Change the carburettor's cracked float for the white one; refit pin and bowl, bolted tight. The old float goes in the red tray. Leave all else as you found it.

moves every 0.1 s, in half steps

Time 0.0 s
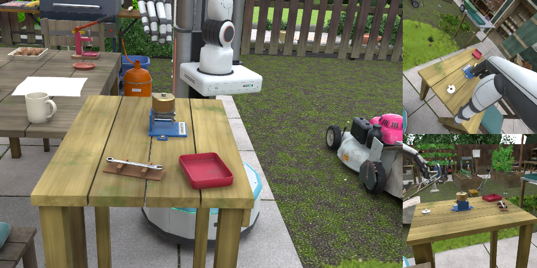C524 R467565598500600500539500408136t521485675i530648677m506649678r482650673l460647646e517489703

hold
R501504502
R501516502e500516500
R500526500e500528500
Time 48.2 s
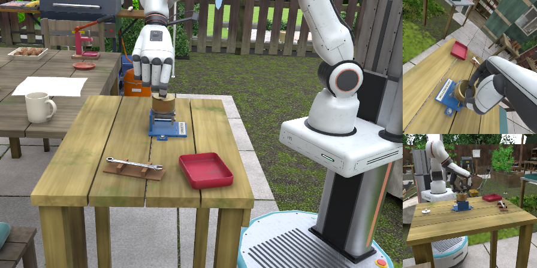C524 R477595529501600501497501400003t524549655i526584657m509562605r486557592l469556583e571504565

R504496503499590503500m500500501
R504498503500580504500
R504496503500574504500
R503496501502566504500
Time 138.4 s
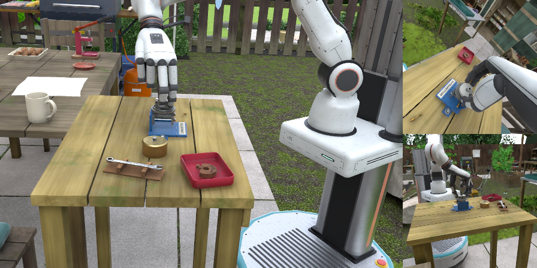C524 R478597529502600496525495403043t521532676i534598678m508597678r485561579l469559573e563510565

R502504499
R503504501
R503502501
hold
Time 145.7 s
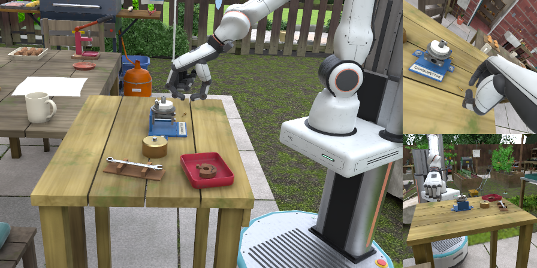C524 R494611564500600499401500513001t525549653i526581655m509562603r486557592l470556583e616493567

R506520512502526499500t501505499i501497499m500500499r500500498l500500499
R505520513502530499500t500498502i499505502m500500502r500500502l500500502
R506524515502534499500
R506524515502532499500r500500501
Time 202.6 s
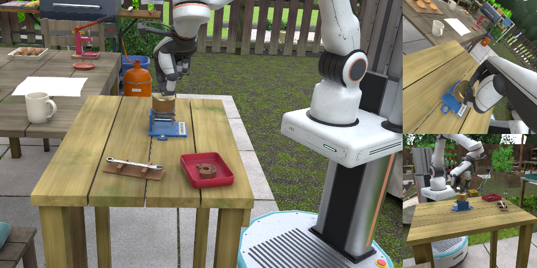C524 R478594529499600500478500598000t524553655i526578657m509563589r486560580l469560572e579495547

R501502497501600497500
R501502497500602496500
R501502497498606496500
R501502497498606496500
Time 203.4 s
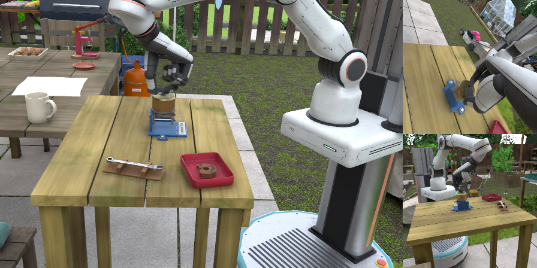C524 R478594528499600501573500568000t524553655i526578657m509563589r486560580l469560572e552516541

Rt501504498i501496498r500501499
Rt500501499i500499499r500500499
Rt500499500i500501500r500499500
Rt500498500i500502500r500499500
Rt500497500i500503500
Rt500497500i499503500r500501500
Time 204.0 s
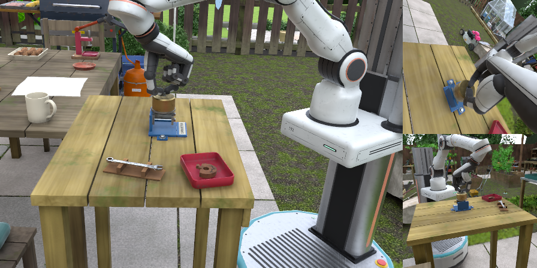C524 R478595528500600500573500569000t524551655i526580657m509563589r486560580l469560572e552516541

Rt500497500i499504500m500499504r500499503l500499502
Rt500499500m500499508r500498506l501497507
Rm500499508r500496506l501498505
Rm500501507r500499508l501498507
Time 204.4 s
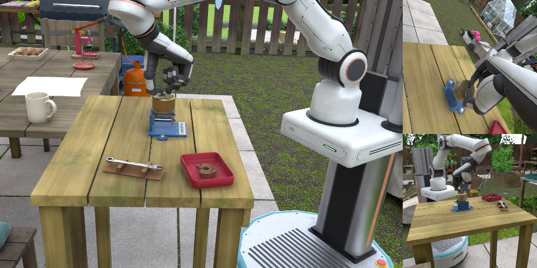C524 R478595528500600500573500569002t524549655i525584657m509562596r486557585l469557578e552516541

R501498502500490500500m500501506r500500506l501499506
R502498504500452500500r500501505
R502498504500414500500m499500503r500500503
R504496503500398500500m499500503r500500502l500499501
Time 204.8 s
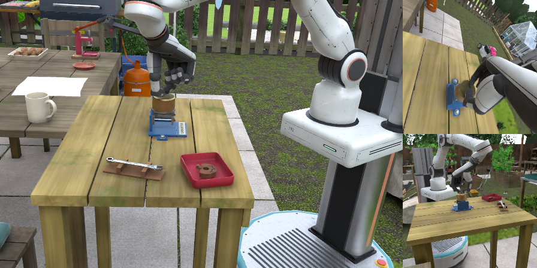C524 R478595529500600500545500589003t524549655i525584657m509563602r486557592l470556584e559510541

R502496504501396502500r500500502
R502496504501394502500m500500502
R502496504501400502500m500499502
R501496502499402503500
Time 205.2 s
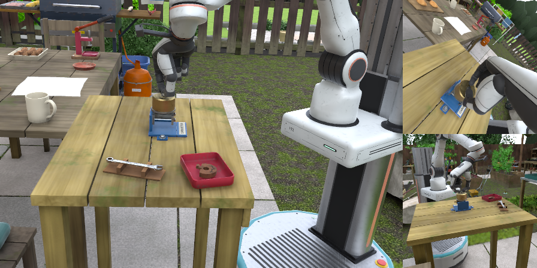C524 R478595529501600500469500595002t524549655i525585657m509562604r486557594l469555584e577496547

R499496503499404503500
R500496504499404503500
R500496504499404503500
R501496502497410504500
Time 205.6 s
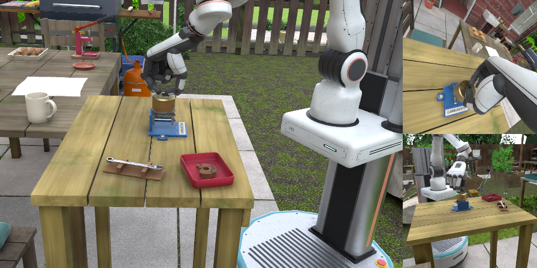C524 R478595529502600501413501549002t524549655i525585657m509561605r486557594l469555584e593488557

R501496502497432504500
R499496503499452503500
R499498503498462501500i501500500
R501498502498464501500
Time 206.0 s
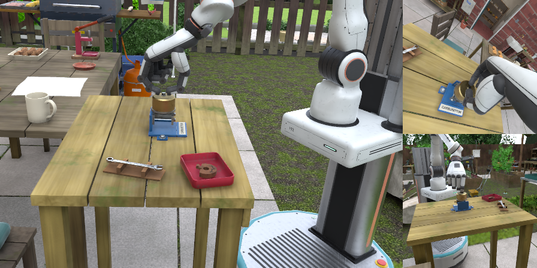C524 R478595529501600501400501505002t524549655i526585657m509561605r486557594l469555584e599487562

R499498503498464501500
R499498503498464501500i499499500
R499498503498464501500
R501498502497466499500
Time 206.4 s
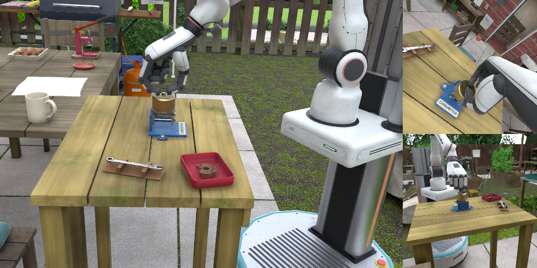C524 R477595529500600501403500477002t524549655i525584657m509561605r486557594l469555584e599486563

R501498502497468499500
R500498500498468501500
R498500501498466501500
R498500501497466499500
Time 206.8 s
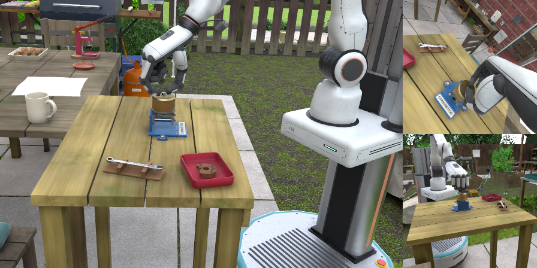C524 R477595529500600502410500456002t524549655i525584657m509561605r486557594l469555584e597487564

R500500500497462499500
R500498500497456499500i500500499
R500498500497450499500i501500499
R500498500497450499500
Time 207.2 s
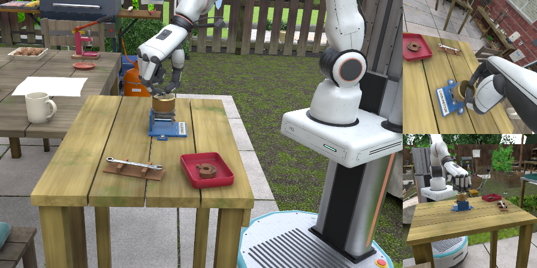C524 R477595529499600501432500426002t524549655i526584656m509561605r486557594l469555584e591488565

R502500499499444498500
R502500499499430498500
R502500499499418498500i499500500
R502500499498410496500
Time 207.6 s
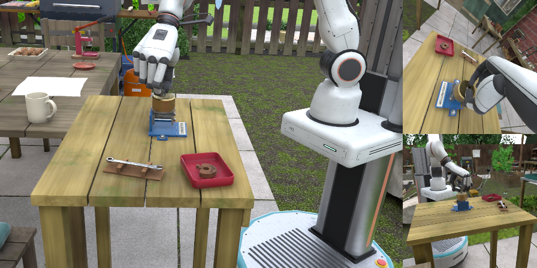C524 R477595529498600501481501402002t524549655i526584656m509561605r486557594l469555584e577493566

R502502499500406496500
R503502501500428496500
R503502501500468496500
R503498501
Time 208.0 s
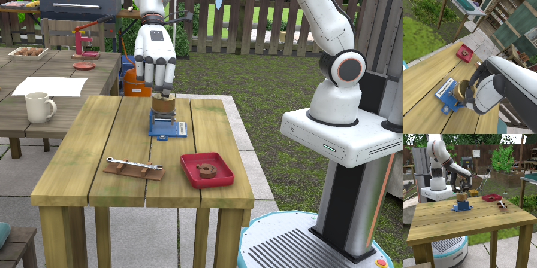C524 R477595528499600500523500403002t524549655i525584656m509561605r486557594l469555584e564501565

R503498501501500497500
hold
Rt500505500i500496500
hold
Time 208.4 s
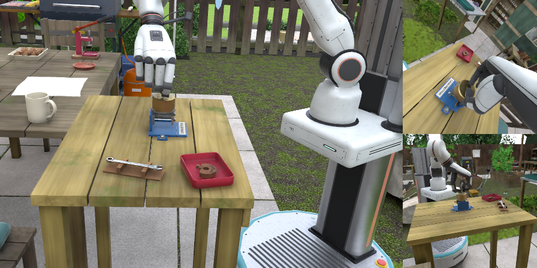C524 R477595528500600500523500403000t524552655i525583657m509561605r486557594l469555584e563502564

Ri500495500
Rt500499500i500495500
Ri501495500
Ri501495500
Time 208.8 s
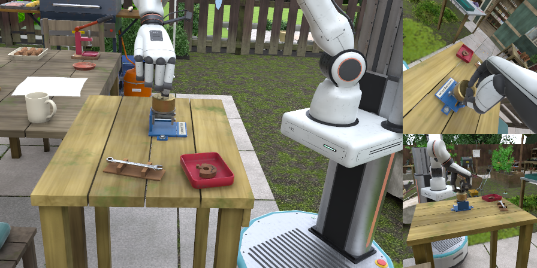C524 R477595528500600500523500403000t524552655i526579657m509561605r486557594l469555584e563502564

Rt501501499i501499499
Rt501504498i500497497m500501498r500500497l501501498
Rm500500496r500500496l501501496
Rm500500495r500500496
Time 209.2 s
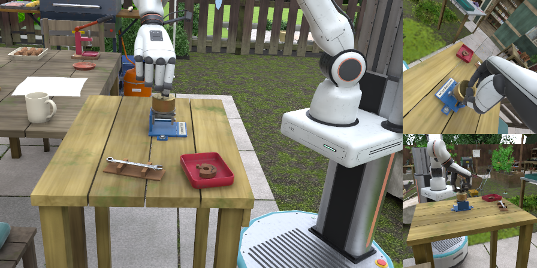C524 R477595528500600500523500403000t524553654i526578656m509562602r486557591l470556581e563502564

R503498501500526500500t501504499i501496499m500500495r500500496l501501496
R502498504500566500500t500503499i500497499m500500495r500500496l500501497
R502498504500590500500m500500496r500500496l500501497
R505498504499590503500t500504499m500500496r500501496l500501497
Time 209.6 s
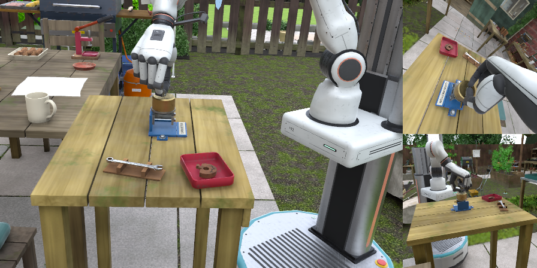C524 R477595529502600501482501402000t524553654i526578657m509562597r486557587l470557578e573495566

R504498503500586504500i501496498m500500496r499501496l500501497
R504498503499576503500t501505498i501495497m500500496r499501496l500501497
R504498503499560503500t501506497i501494497m500501496r499501497l500501497
R504500503502550504500r500502497l500501498
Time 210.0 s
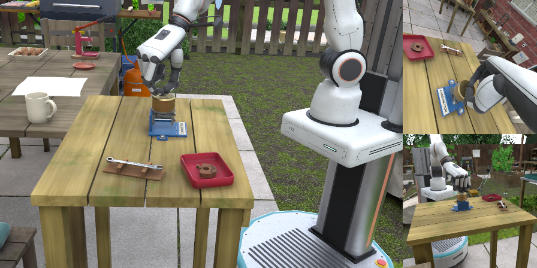C524 R477595529501600500428501430000t524553654i526578657m509562591r486558582l469559573e589489565

R504500503504548503500m500502498
R505500502501546502500m500501498r500502498
R504500500501540502500
R504500500501534502500
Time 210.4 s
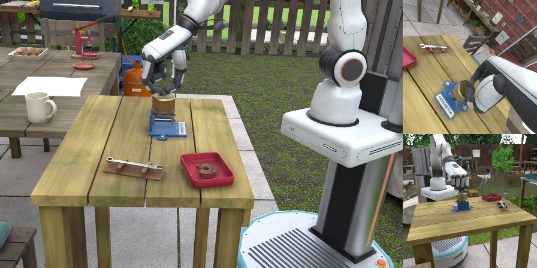C524 R477595530500600500411500454000t524553654i526578657m509564589r486560580l469559573e596487564

R503500501502534499500
R503500501502534499500
R503500501501534502500
R504500500501532502500
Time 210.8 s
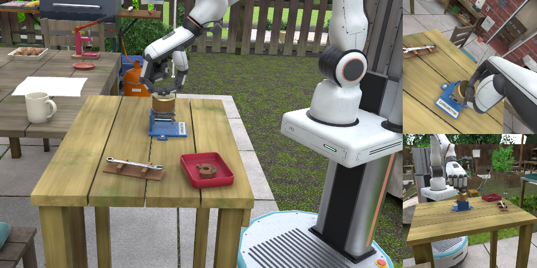C524 R477595530500600499402500481000t524553654i526578657m509564589r486560580l469559573e599486563

R504500500502534499500
R503500501502538499500
R503500501502538499500
R503500501503538501500
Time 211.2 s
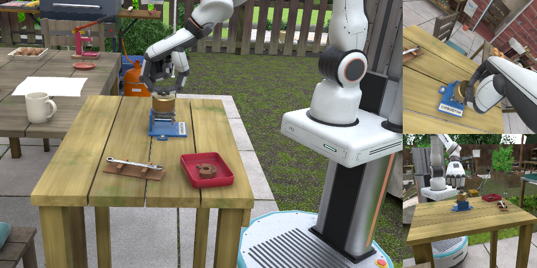C524 R477595530500600499400500509000t524553654i526578657m509564589r486560580l469559573e599486562

R502500499503538501500
R504500498502544499500
R504500500500562500500
R504500500502582499500
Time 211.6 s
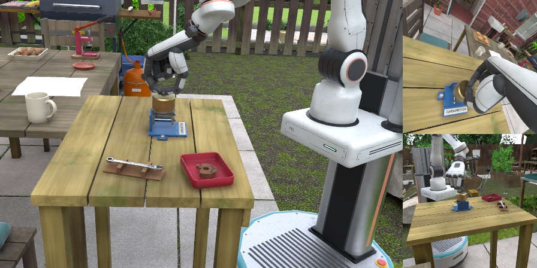C524 R478595530500600499412500548000t524554654i526578657m509564589r486560580l469559573e596487559

R504500498502592499500
R504500498502596499500
R504500498502596499500
R503500496501596497500
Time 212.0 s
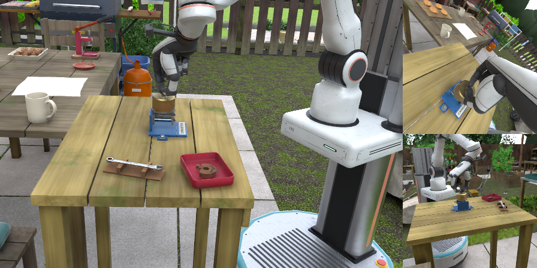C524 R478595529498600500467500594000t524553654i526578657m509564589r486560580l469559573e582493549

R503500496500600496500
R501500497500602496500
R501502497501604497500
R501502497499606498500
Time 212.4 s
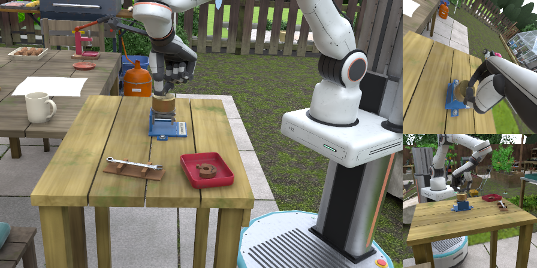C524 R478594529499600501542499591000t524554654i526578657m509564589r486560580l469559573e562507541

R502502499499598498500
R502502499498562496500
hold
R503502501497502499500
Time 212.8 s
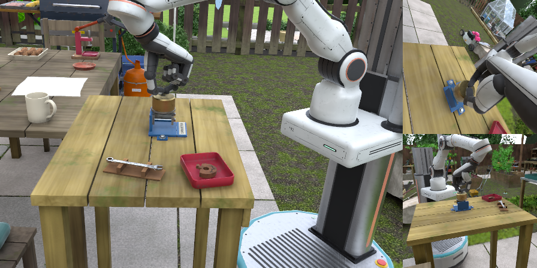C524 R478594528500600501573499569000t524553654i526578657m509564589r486560580l469559573e552516541

hold
hold
R501498502500500500500
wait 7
Rt500506498i501495498r500501499
Rt500503499i501498499
Rt500499500i500500499r500499500
Ri500501500r500499500
Rt500498500i499502500
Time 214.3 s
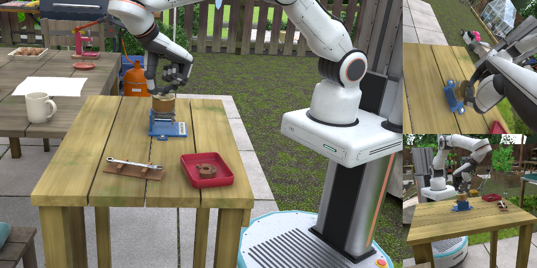C524 R478594529500600501573500569000t524553654i526578656m509564589r486560580l469559573e552516541

Rt500497500i499504500m500500501r500500501l500500501
Ri499505500m500499507r500499502l500500504
Rm500497510r500498509l500499505
Rm500498511r500498506l501497507
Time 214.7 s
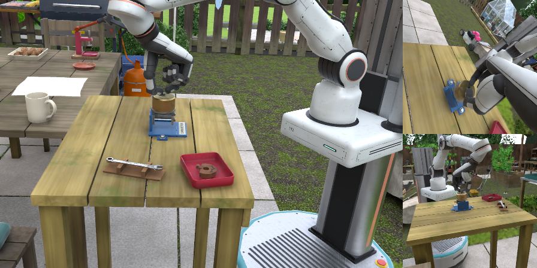C524 R478594529500600501573500569001t524550654i525584657m509562595r486559583l468559576e552516541

R503500501500472500500m500501506r500499504l501498504
R504500503500430500500m500502505r500500503l500500502
R504498503500402500500m500500503l501500502
R502496504500396500500m499500503r500500503
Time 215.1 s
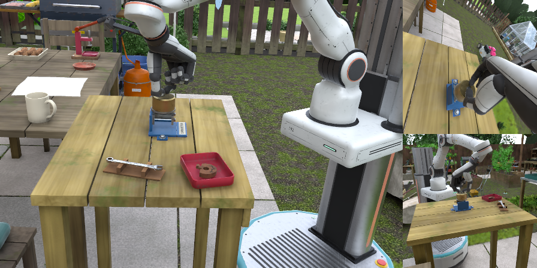C524 R478595529500600500545500589002t524550654i525584657m509562602r486558588l469557580e561508541

R501496502501394502500m499500503r500500503l500500502
R501496502501396502500r500500503l500500502
R501496502499400503500r500500503
R500496504499402503500l501499501
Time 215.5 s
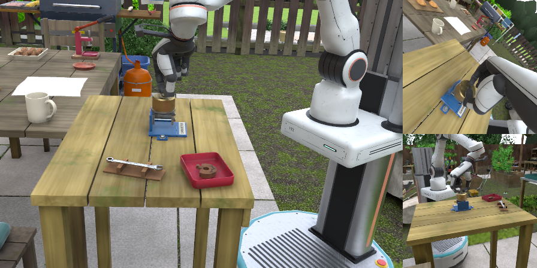C524 R478595529501600500460500592002t524550654i525585657m509562605r486558593l469557583e580494548

R502496504499404503500l501499501
R501498502499404503500
R501498502499404503500
R501496502498420501500i501499500r499500500
